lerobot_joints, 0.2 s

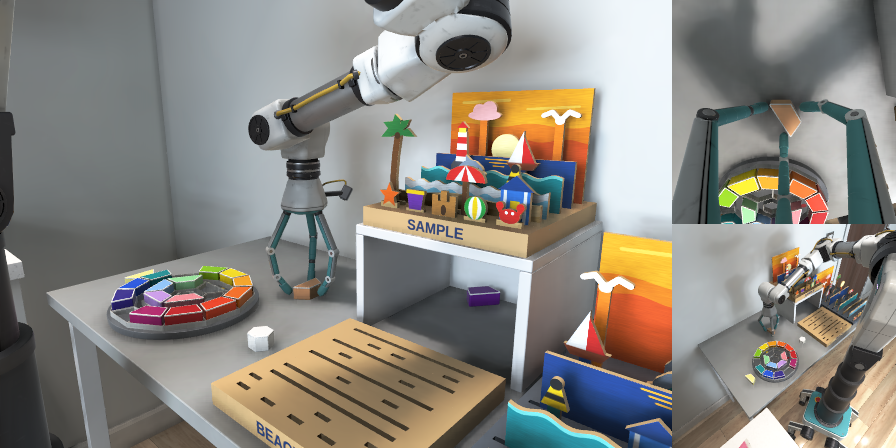R joints 67 42 -101 108 64 -71 -120, 499 -157 19, 0 0 -100, -98 -20 0, 55, tips 0 -34 200, 29 17 200, -30 17 200. Torso joints 496. Base. Camera -278 -513 346, 91 35 -24, 35 -94 -2
{"j1.pos": 67.5, "j2.pos": 42.2, "j3.pos": -101.5, "j4.pos": 107.6, "j5.pos": 64.5, "j6.pos": -70.9, "j7.pos": -119.8, "grip.pos": 32, "thumb_x.pos": 0.0, "thumb_y.pos": -34.2, "thumb_z.pos": 199.8, "index_x.pos": 29.5, "index_y.pos": 17.0, "index_z.pos": 199.6, "middle_x.pos": -29.7, "middle_y.pos": 16.8, "middle_z.pos": 199.8, "t1.pos": 495.9, "forward.pos": 0.0, "left.pos": 0.0, "turn_left.pos": 0.0}

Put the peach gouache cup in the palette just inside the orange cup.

{"j1.pos": 67.4, "j2.pos": 42.2, "j3.pos": -101.5, "j4.pos": 107.5, "j5.pos": 64.4, "j6.pos": -70.7, "j7.pos": -119.7, "grip.pos": 31, "thumb_x.pos": 0.0, "thumb_y.pos": -31.2, "thumb_z.pos": 199.8, "index_x.pos": 27.1, "index_y.pos": 15.7, "index_z.pos": 199.6, "middle_x.pos": -27.1, "middle_y.pos": 15.2, "middle_z.pos": 199.8, "t1.pos": 495.9, "forward.pos": 0.0, "left.pos": 0.0, "turn_left.pos": 0.0}
